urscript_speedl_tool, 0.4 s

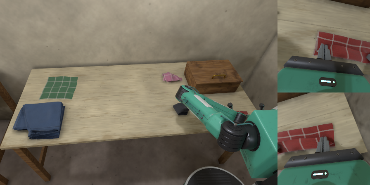R 842 1134 816, -2 77 64, 100 0 3, 2. L 657 1132 813, -3 77 64, 100 -1 5, 2. Base. Camera 1169, 3 74 67, 100 -3 0

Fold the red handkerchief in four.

speedl(in_tool([0.072, -0.001, -0.015, 0.00, 0.06, 0.00]), a=5) # right
rq_move(255) # right
speedl(in_tool([0.071, 0.002, -0.015, 0.00, 0.05, 0.00]), a=5) # left
rq_move(255) # left
set_base([0.000, 0.000, 0.000])
